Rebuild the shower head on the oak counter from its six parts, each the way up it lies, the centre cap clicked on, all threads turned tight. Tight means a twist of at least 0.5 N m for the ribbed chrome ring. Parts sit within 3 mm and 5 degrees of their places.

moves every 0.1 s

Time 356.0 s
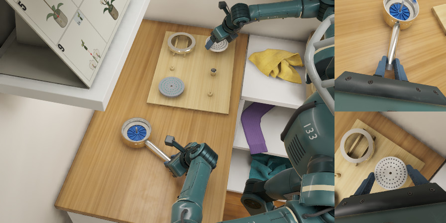C553 R547757527474590535580500560088e636700506 L499769397457582538567500574022e509697308

R483488478500493500500
R474493465500490500500
R468497457500487500500
R466499454500485500500
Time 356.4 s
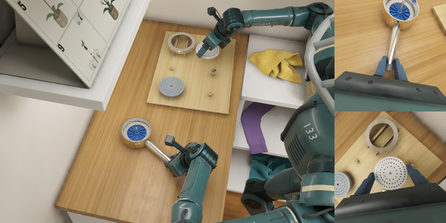C553 R535753510468590530568500574088e628710506 L499769397457582538567500574022e509697308

R465499453500485500500
R465498452500485500500
R465499451499485500500
R465499452499485501500
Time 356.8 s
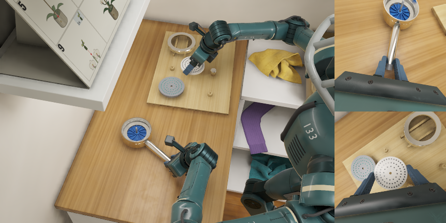C553 R519752489462590521549500587088e611721502 L499769397457582538567500574022e509697308

R465498452500485501500
R466498452500485500500
R466498452500485500500
R466499452500485500500
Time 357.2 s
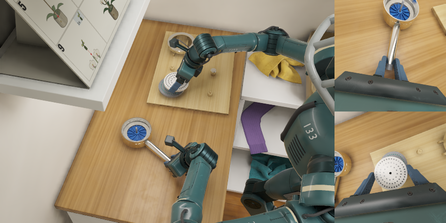C553 R504751468459590512527499596088e592727494 L499769397457582538567500574022e509697308

R466499452499485501500
R466498452499485501500
R466498452500485501500
R467500453500486500500
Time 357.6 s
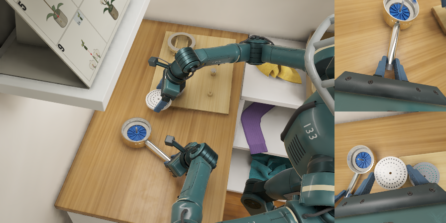C553 R488751446457590502504500600088e575727483 L499769397457582538567500574022e509697308

R470503457500490500500
R473505461500493501500
R476507465
R479509471
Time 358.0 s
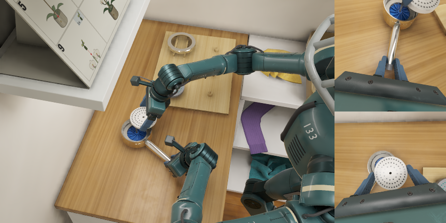C553 R477753429457590499496499600088e563726470 L499769397457582538567500574022e509697308

R484508479499500500500
R491505487
R496502494
hold
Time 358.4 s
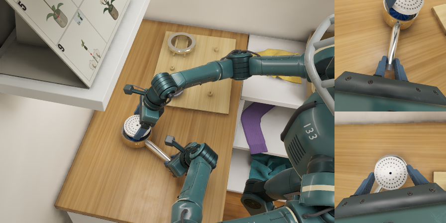C553 R473755425457590498496500600088e559725464 L499769397457582538567500574022e509697308

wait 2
R499500500
R497502500
R497503500
R499504500
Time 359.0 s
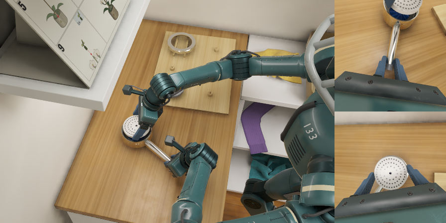C553 R472756425457590498495500600088e558725463 L499769397457582538567500574022e509697308

R500504500
R500504500
R500505500
R500505500
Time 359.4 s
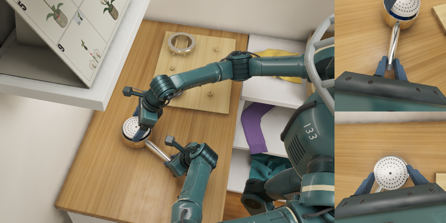C553 R472758425457590498496500600088e559726463 L499769397457582538567500574022e509697308

R500503500
hold
hold
R500500500500500500510
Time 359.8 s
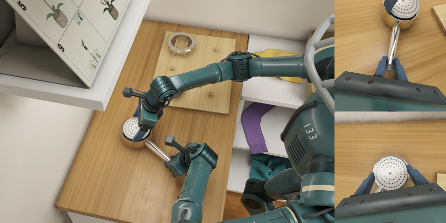C553 R472759425457590498496500600088e559726463 L499769397457582538567500574022e509697308

R500500500500500500507
hold
hold
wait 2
R500497500
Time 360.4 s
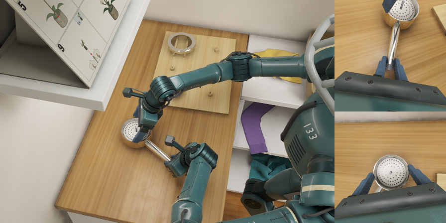C553 R472759425457590498496500600095e559726463 L499769397457582538567500574022e509697308

R500494501
R500488501
R502485503500501500500
R506486511500503500500
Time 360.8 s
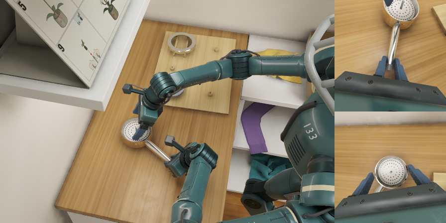C553 R472755425457590498496500600095e558724464 L499769397457582538567500574022e509697308

R512491521501505500515
R519497533500507500500
R524503543500509500500
R527505548500511500500
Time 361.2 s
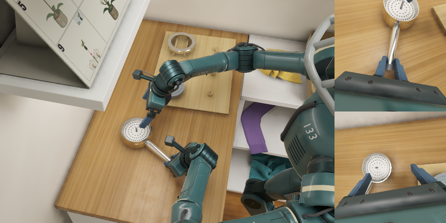C553 R480752439456590503507500600110e566726474 L499769397457582539567500574022e509697308

R528506548500511500500e531508528
R528506548500511500500e532507526
R527506548500511499500
R526505546500511499500
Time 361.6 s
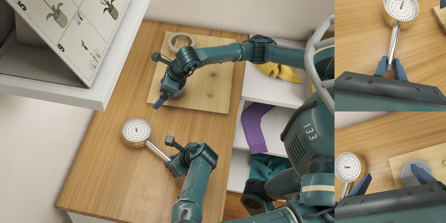C553 R491755458457590509522500598110e580728486 L499769397457582539567500574022e509697308

R525505542501510500500
R518504531501507500500
R511502519500504500500
R505501509
